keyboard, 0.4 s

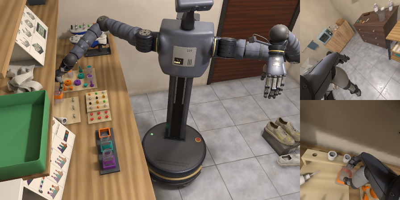R -568 1043 1232, -7 98 -21, -99 -5 10, 32, tips 15 21 124, 24 67 125, 7 70 126, -10 40 60, -21 40 54. L 498 713 866, 0 100 0, 15 0 99, 96, tips 15 12 123, 21 -106 124, 4 -106 125, -13 -107 122, -28 -104 102. Base. Camera 1184, 1 68 74, 100 -1 0

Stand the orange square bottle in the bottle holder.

R> d69 r21 s56 k1 q1 j3 x15 ring 0 1 -1 little 0 1 -1
